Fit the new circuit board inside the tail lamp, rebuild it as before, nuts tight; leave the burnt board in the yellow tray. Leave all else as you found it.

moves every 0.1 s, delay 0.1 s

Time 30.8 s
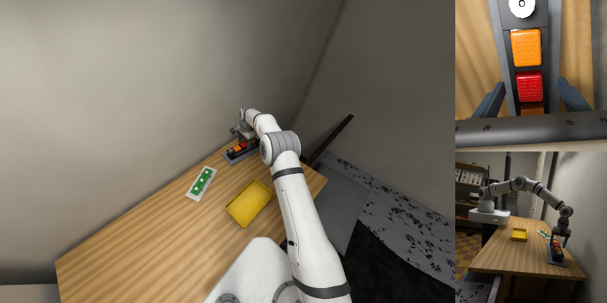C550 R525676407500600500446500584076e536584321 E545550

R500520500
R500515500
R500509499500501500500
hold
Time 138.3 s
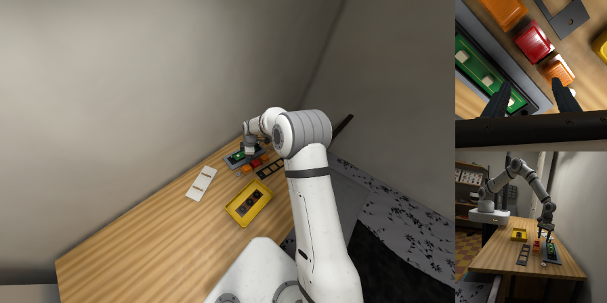C550 R527673378500600501506501400059e537557307 E545550

R499501476499463500500
R499502484500475500500
R500502492500487500500
hold
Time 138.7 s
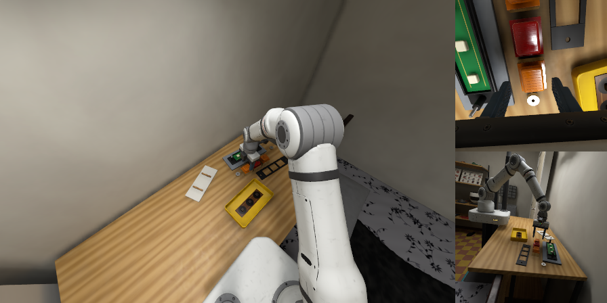C550 R526674369500600500552500415059e536551303 E545550

hold
hold
hold
R500504500
R501510500
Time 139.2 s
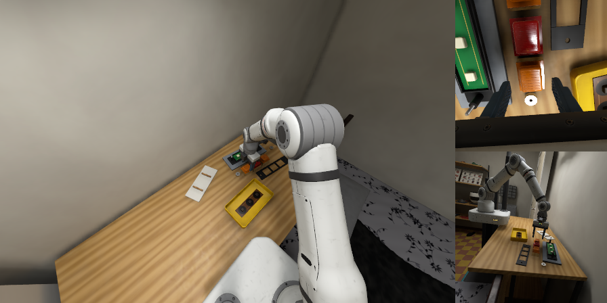C550 R526674369500600500553500415059e536551302 E545550

R501518500
R501523500
R500520500
R500513500
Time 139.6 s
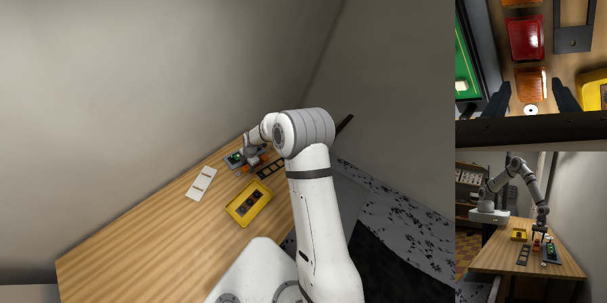C550 R527682369500600500553500415059e536555305 E545550

R500506500
R500503500
hold
hold
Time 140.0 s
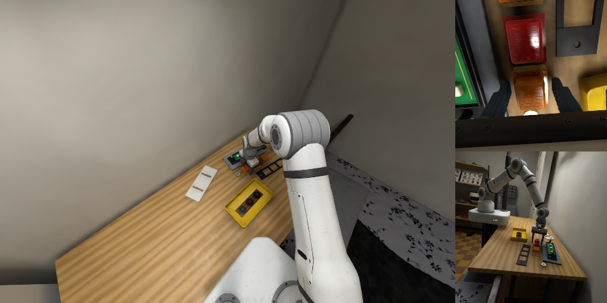C550 R527685369500600500553500415059e536557307 E545550

R500500500500500500481
hold
hold
hold
hold
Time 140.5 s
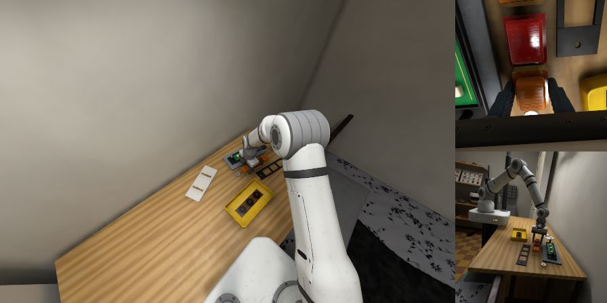C550 R527685369500600500553500415046e536558307 E545550

hold
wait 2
R499494500
R498487502
R495476509
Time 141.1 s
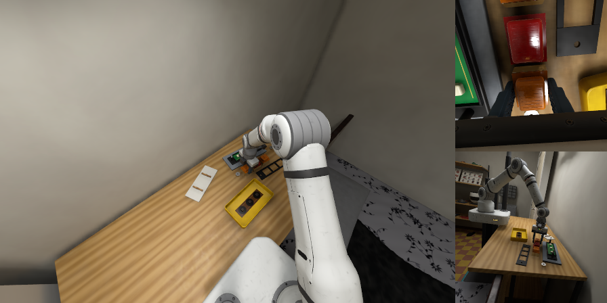C550 R526683369500600500553500415045e536557307 E545550

R492469518
R486471529
R482480536
R482494536
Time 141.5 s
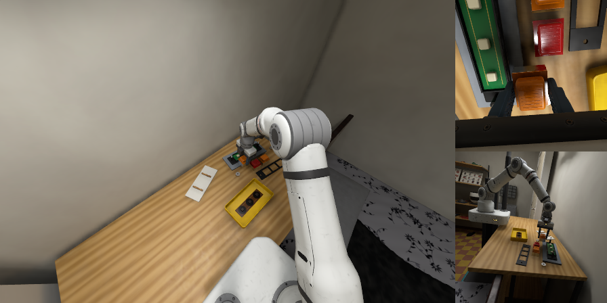C550 R522672379500600500553500415045e534556306 E545550

R484504532
R489510523
R493511514
R497508506
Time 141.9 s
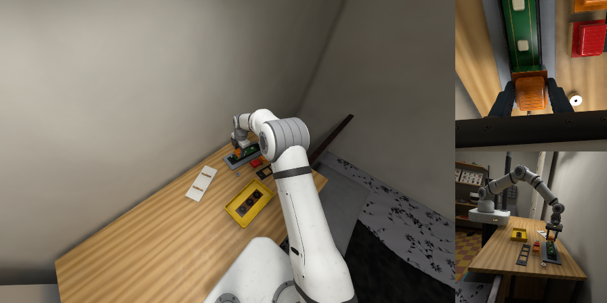C550 R516674391500600500553500415045e531566312 E545550

hold
hold
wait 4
R500500500
R500502500
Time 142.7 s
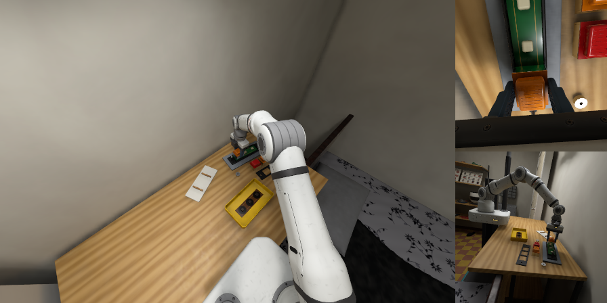C550 R516675392500600500553500415045e531569313 E545550

R500503500
R499504500
R499504501
R500504500
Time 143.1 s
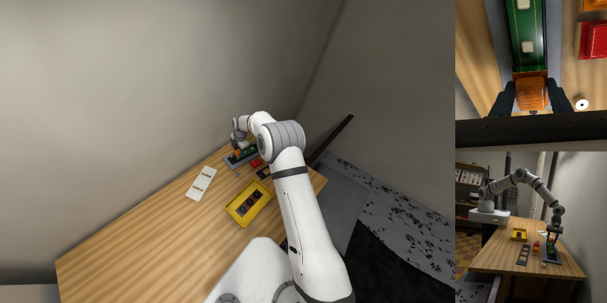C550 R516676392500600500553500415045e531570314 E545550

R500504500
R500504499
R499503499
hold
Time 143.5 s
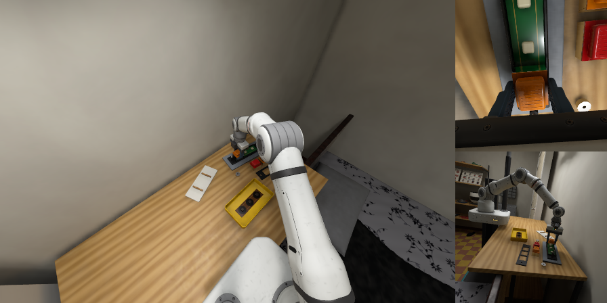C550 R516678392500600500553500415045e530571314 E545550

R500500500
hold
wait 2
R500500500500500500514
hold
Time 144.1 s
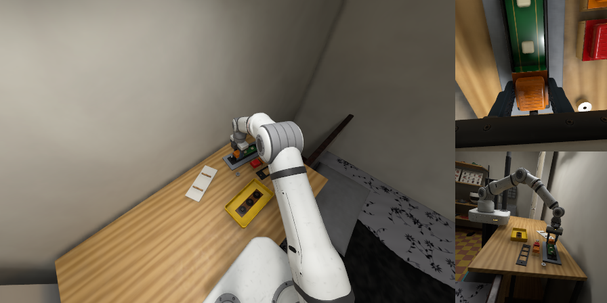C550 R515679392500600500553500415045e530571314 E545550

hold
hold
hold
hold
R500493500
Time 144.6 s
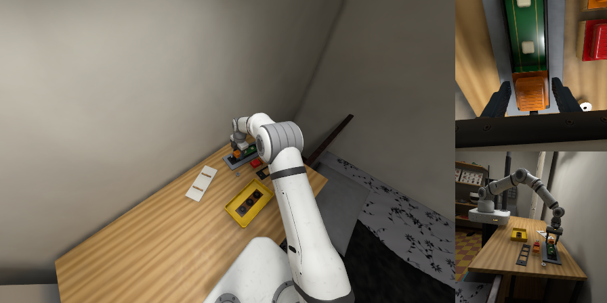C550 R515679392500600500553500415059e530571314 E545550

R500486500
R500477499
R502473498
R509478495
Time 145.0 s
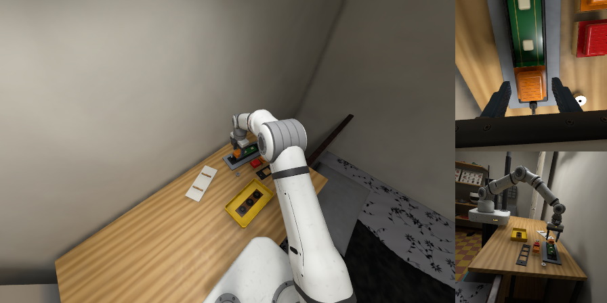C550 R516672392500600500553500415059e531568313 E545550

R518488491
R530496484
R539499478
R541506476
